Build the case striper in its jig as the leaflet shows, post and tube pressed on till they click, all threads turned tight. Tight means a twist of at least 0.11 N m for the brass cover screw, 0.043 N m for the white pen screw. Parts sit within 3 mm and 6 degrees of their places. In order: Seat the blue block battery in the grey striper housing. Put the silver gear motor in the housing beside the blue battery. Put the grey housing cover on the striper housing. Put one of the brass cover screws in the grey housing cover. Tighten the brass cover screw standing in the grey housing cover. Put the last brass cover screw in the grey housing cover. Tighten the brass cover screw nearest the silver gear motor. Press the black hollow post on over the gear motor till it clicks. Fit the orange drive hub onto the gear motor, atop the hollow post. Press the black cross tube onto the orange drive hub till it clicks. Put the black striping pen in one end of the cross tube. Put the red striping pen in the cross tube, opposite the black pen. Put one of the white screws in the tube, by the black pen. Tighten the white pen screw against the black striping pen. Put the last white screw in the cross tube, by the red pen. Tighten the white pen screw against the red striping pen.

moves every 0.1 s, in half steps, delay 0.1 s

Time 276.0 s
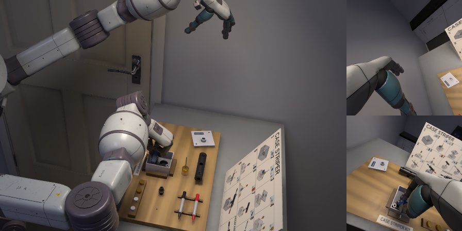C538 R505766531487598517595517475002t522543653i524574655m509556579e468706415 L545668590479593530403485479119t521514652i530370654m506370654e440675591

R502494502
R500494502
hold
R500496500
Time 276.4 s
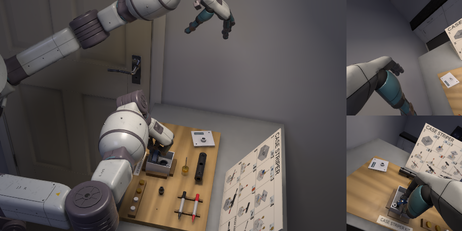C538 R506765531487598517595517475002t522543653i524574655m509556579e468706415 L545668590479593530403485479119t521514652i530370654m506370654e440675591

hold
hold
hold
R498502500t503526491i505474490
R498504500t503527490i505472489
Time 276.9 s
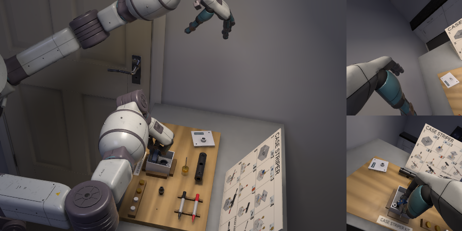C538 R506765531487598517595517475002t522543653i524574655m509556579e468706415 L545668590479593530403485479119t521514652i530370654m506370654e440675591

R498506500t504528489i504472488
R500508500500500498500i501472487e500496502
R502508502
R502506502
